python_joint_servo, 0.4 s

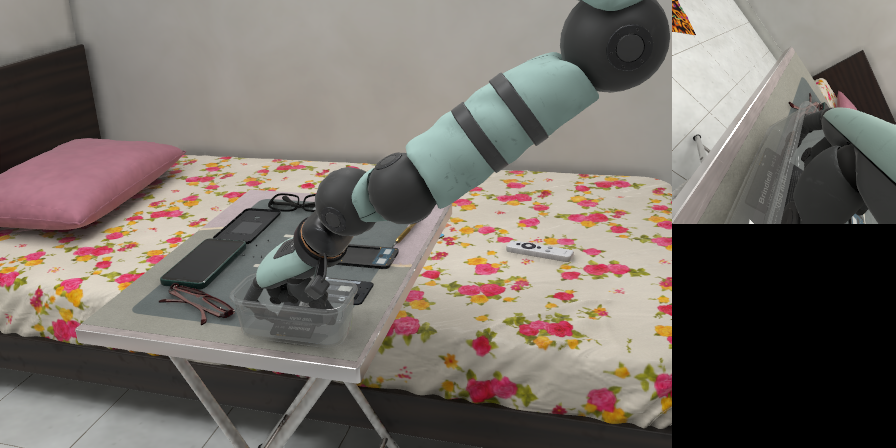R joints -98 -28 92 34 -29 -9, 110 221 20, 33 -9 -94, 26 96 0, 32, tips 16 14 111, 24 78 112, 5 44 66, -12 42 58, -28 40 53. Torso joints 278. Base. Camera -760 -7 521, 91 17 -38, 16 -98 -6
arm.servo_j([-1.715, -0.486, 1.608, 0.595, -0.508, -0.165])
arm.gripper.move(0.032)
arm.move_thumb(0.016, 0.014, 0.111)
arm.move_index(0.024, 0.078, 0.112)
arm.move_middle(0.005, 0.044, 0.066)
arm.move_ring(-0.012, 0.042, 0.058)
arm.move_little(-0.028, 0.040, 0.053)
torso.move(0.278)
base.move(0.000, 0.000, 0.000)

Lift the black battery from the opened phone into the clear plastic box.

arm.servo_j([-1.707, -0.476, 1.577, 0.581, -0.487, -0.153])
arm.gripper.move(0.017)
arm.move_thumb(0.017, 0.018, 0.110)
arm.move_index(0.024, 0.074, 0.111)
arm.move_little(-0.027, 0.040, 0.053)
